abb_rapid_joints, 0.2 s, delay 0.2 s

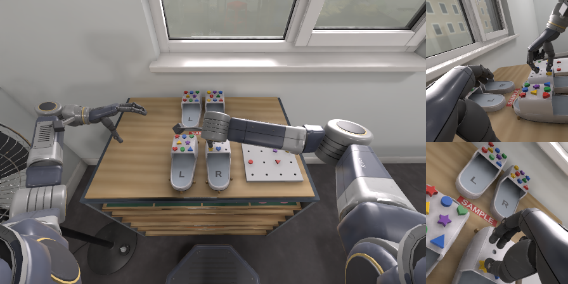R joints 15 73 -90 94 36 -84 80, 514 9 108, 2 0 -100, 100 0 2, 22, tips 15 28 125, 24 66 126, 6 65 125, -10 40 66, -22 39 60. L joints 49 58 -38 43 105 -99 -66, 543 298 156, -8 -65 -76, -52 68 -53, 96, tips 15 23 117, 21 -116 118, 4 -117 119, -12 -117 115, -28 -114 95. Torso joints 543. Base. Head 0 52. Camera 109 1 623, 61 0 -79, 0 -100 0
T_ROB_R: MoveAbsJ [15.2,73.3,-90.0,93.6,35.9,-83.6,80.4], vmax, fine, tool0;
T_ROB_R: g_MoveTo 22.0;
T_ROB_R: Set_thumb [14.9,28.3,124.7];
T_ROB_R: Set_index [23.6,65.5,125.6];
T_ROB_R: Set_middle [6.0,65.1,125.2];
T_ROB_R: Set_ring [-10.2,40.3,65.7];
T_ROB_R: Set_little [-21.5,39.2,59.7];
T_ROB_L: MoveAbsJ [48.6,57.7,-38.2,42.6,105.1,-99.3,-65.6], vmax, fine, tool0;
T_ROB_L: g_MoveTo 96.0;
T_ROB_L: Set_thumb [15.2,23.1,117.3];
T_ROB_L: Set_index [21.4,-115.9,118.0];
T_ROB_L: Set_middle [4.0,-116.9,119.5];
T_ROB_L: Set_ring [-12.2,-117.0,115.4];
T_ROB_L: Set_little [-27.7,-114.1,95.0];
Set_torso [542.9];
Set_base [0.0,0.0,0.0];
Set_head [-0.1,51.9];

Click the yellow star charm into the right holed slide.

T_ROB_R: MoveAbsJ [15.3,70.8,-91.8,91.4,33.5,-80.6,80.1], vmax, fine, tool0;
T_ROB_R: g_MoveTo 22.4;
T_ROB_R: Set_thumb [15.1,28.4,124.7];
T_ROB_R: Set_index [23.4,66.0,125.5];
T_ROB_R: Set_middle [6.0,64.8,125.1];
T_ROB_R: Set_little [-21.0,39.3,59.4];
T_ROB_L: MoveAbsJ [48.0,58.2,-38.1,41.3,105.1,-99.2,-66.1], vmax, fine, tool0;
T_ROB_L: g_MoveTo 95.6;
T_ROB_L: Set_thumb [15.1,23.0,117.4];
T_ROB_L: Set_index [21.4,-116.6,117.3];
T_ROB_L: Set_middle [4.1,-116.9,119.4];
T_ROB_L: Set_ring [-12.2,-117.2,115.3];
T_ROB_L: Set_little [-27.7,-113.9,94.7];
Set_base [0.0,-0.1,0.0];
